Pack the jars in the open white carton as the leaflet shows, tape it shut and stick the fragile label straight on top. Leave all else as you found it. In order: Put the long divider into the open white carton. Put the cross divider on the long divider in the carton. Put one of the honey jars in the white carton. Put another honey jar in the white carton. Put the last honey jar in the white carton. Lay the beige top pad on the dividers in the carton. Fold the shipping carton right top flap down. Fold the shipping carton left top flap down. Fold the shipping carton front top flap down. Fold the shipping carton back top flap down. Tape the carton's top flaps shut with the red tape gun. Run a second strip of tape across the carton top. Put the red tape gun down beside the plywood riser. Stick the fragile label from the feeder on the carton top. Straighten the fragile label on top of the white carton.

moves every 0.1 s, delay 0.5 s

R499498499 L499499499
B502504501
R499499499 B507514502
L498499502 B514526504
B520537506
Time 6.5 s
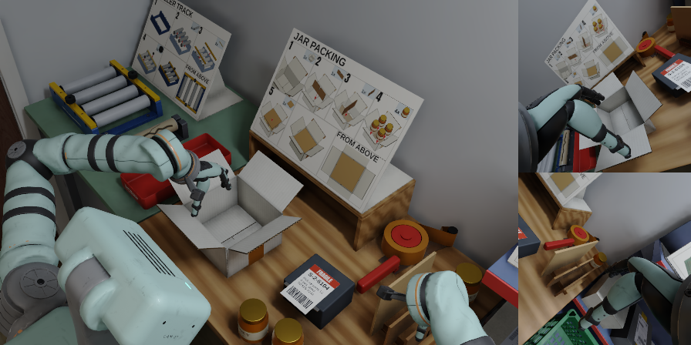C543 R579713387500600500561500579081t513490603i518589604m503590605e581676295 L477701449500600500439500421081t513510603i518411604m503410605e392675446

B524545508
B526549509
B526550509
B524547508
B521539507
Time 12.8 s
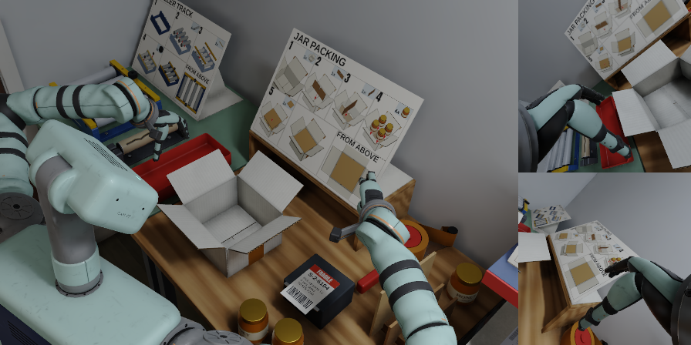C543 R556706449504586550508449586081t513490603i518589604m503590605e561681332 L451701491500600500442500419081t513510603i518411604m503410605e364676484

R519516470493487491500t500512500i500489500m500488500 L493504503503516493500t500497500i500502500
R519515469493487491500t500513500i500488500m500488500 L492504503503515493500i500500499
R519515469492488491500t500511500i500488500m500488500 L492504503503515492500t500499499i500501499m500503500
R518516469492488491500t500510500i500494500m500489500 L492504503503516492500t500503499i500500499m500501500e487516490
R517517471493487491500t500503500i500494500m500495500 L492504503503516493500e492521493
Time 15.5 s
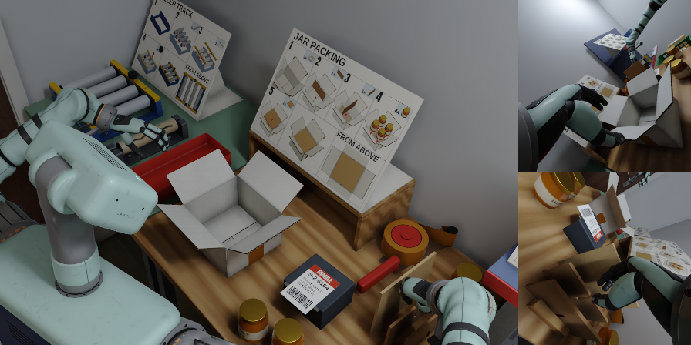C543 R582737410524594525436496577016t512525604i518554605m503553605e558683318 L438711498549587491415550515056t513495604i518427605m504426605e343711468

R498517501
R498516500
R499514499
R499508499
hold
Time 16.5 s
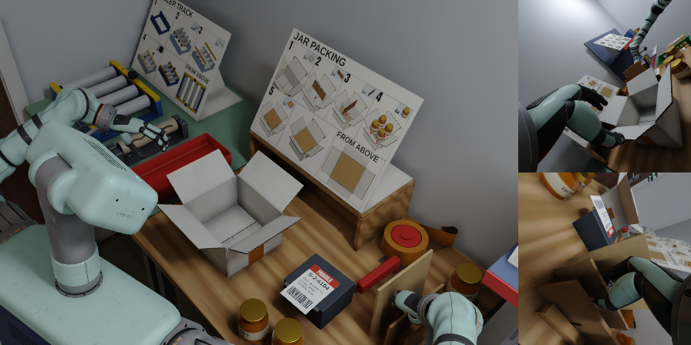C543 R580750412524594525436496577016t512525604i518554605m503553605e558690320 L438711498549587491415550515056t513495604i518427605m504426605e343711468

Rt500504500i500495500m500495500
Rt500504500i500495500m500495500
Ri500494500m500495500
Rt501502499i499498499m500500499
Rt501507498i499495498m500499499
Rt502513495i499493496m500498498
Rt502514495i499492496m500496498
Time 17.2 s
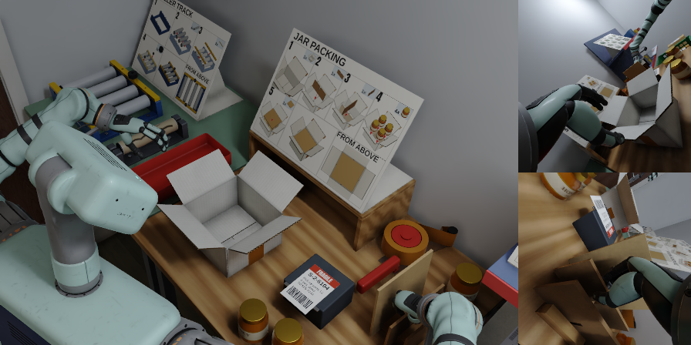C543 R580750412524594525436496577005t512530604i518548606m503548605e558690320 L438711498549587491415550515056t513495604i518427605m504426605e343711468

Rt501514495i499491496m500495498
hold
R499492499
R499481499
R496469497
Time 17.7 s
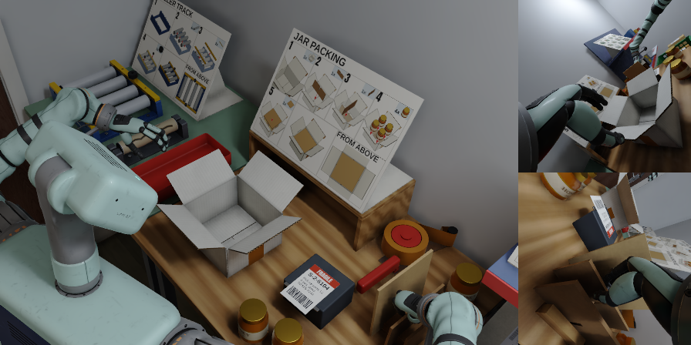C543 R580750412524594525436496577002t513532604i518546605m503547605e558690320 L438711498549587491415550515056t513495604i518427605m504426605e343711468

R490461492
R486457488
R483456487
R482455486
R482454485
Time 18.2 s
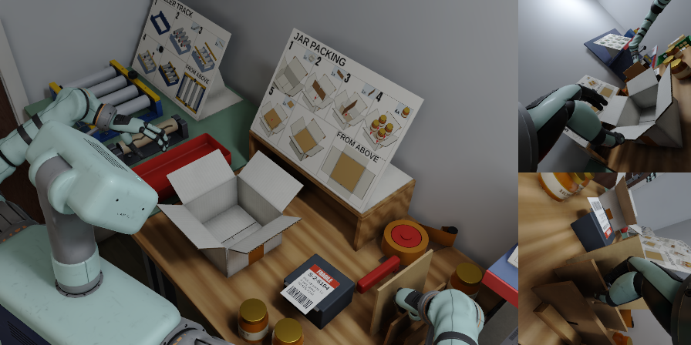C543 R580745411524594525436496577001t512532604i517546605m503546605e558686319 L438711498549587491415550515056t513495604i518427605m504426605e343711468

R482455486
R481456487500499501500
R477464495500496501500e487481494
R472477509500491500500
R469490521500487500500
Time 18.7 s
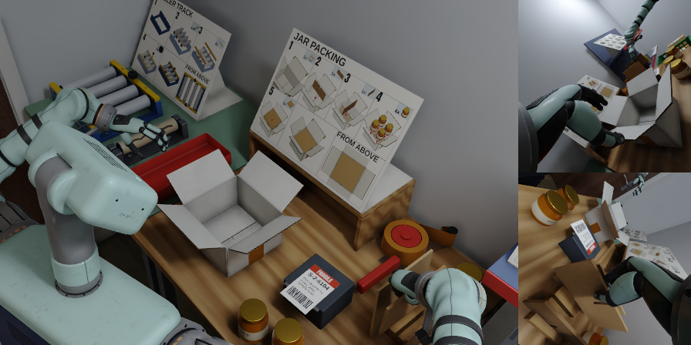C543 R572721405524594525436496577001t512532604i517546605m503546605e550664311 L438711498549587491415550515056t513495604i518427605m504426605e343711468

R466498529500485500500
R465501534500485499500
R463502535500484499500
R461502535500484500500
R461501535501484500500
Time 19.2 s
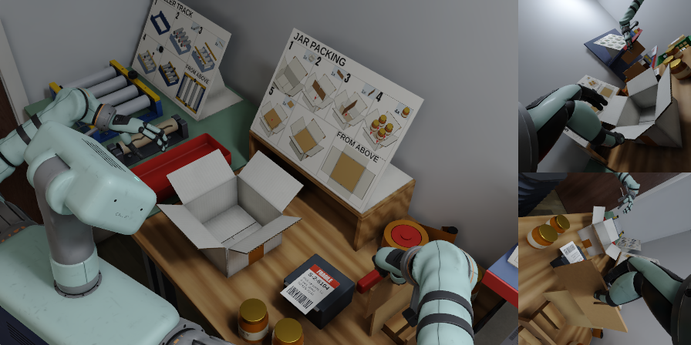C543 R559704405522594527430497571001t512532604i517546605m503546605e548660310 L438711498549586491415550515056t513495604i518427605m504426605e343711468

R462501534501484499500
R463502534500484499500
R463502534500484499500
R463502534501484500500
R464502534501484500500
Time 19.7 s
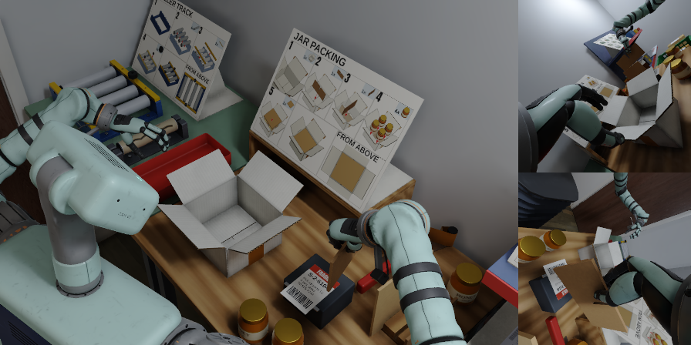C543 R539705424514594531412498547001t512532604i517546605m503546605e562683335 L438711498549587491415550515056t513495604i518427605m504426605e343711468

R464502534501484499500t500512496
R463502534501484499500
R464502534501485500500
R465506533501485500500
R467512531501484499500
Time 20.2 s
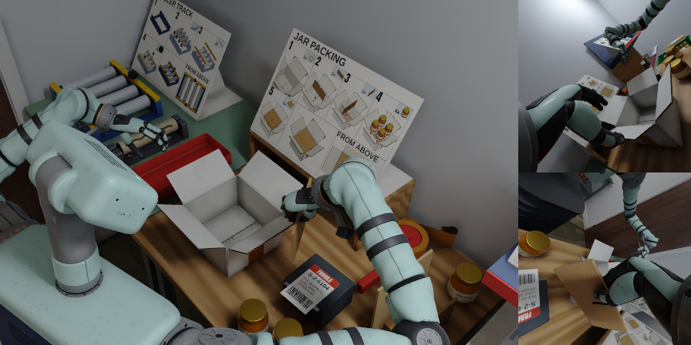C543 R518707444505594534402499517001t512532604i517546605m503546605e560690367 L438711498549587491415550515056t513495604i518427605m504426605e343711468

R470520529500484499500
R472527527501485500500
R480523519501488500500 L501498498
R492510508
hold
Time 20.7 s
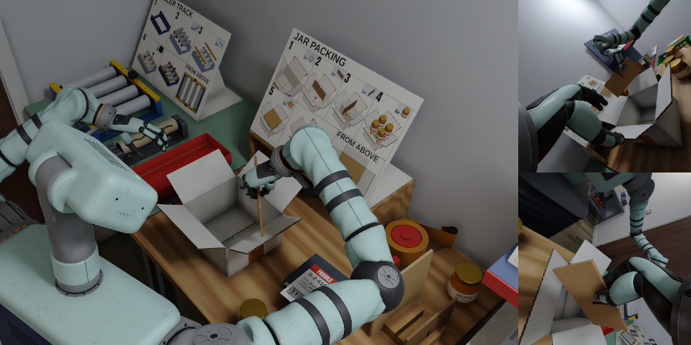C543 R497710464496594534401501486001t512532604i517546605m503546605e546691394 L438711498549587491415550515056t513495604i518427605m504426605e342711468

R502499497 L500498497501500500500
L500498498
R501502498501500502500
R502507499502500504500
R502512499502500505500
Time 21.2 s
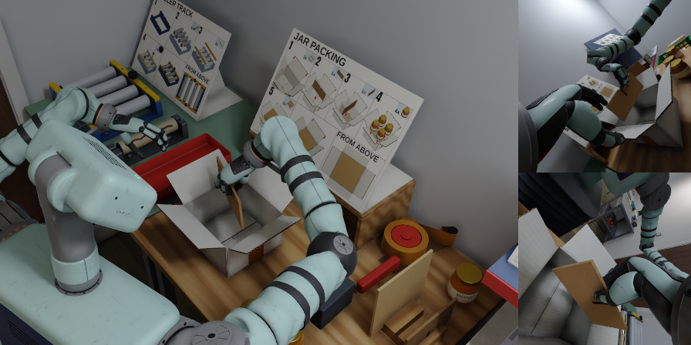C543 R486720475491594532406502466001t511532604i517545605m503546605e535694405 L438711498549586491415550515056t513495604i518427605m504426605e343711468

R502516498
R502519498500495501500
R503521500500487500500
R504522501500483500500
R504522501500482500500
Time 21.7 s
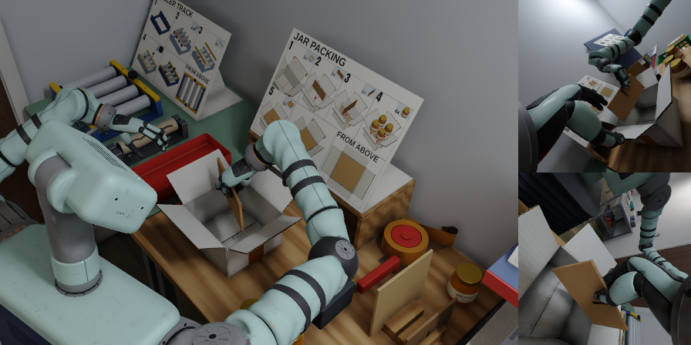C543 R487723475487593534406499466001t511532604i517545605m503546605e535699403 L438711498549587491415550515056t513495604i518427605m504426605e342711468

R504522501501484499500
R503522500501489499500
R502521499500494499500
R501520498
R500516498
